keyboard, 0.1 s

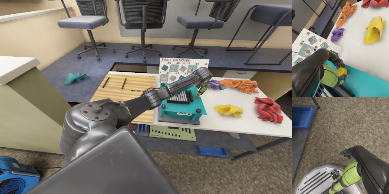R 258 923 -203, -32 69 64, 83 53 -15, 96, tips 15 -12 123, 21 106 124, 4 106 125, -13 107 122, -28 104 102. L 373 488 491, -2 100 1, -72 -1 -70, 20, tips 15 -28 124, 24 -61 126, 6 -65 126, -10 -43 56, -22 -41 51. Base. Head 50 47. Camera 1423, 0 73 69, 100 0 0

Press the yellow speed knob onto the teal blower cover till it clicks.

L> f2 x15
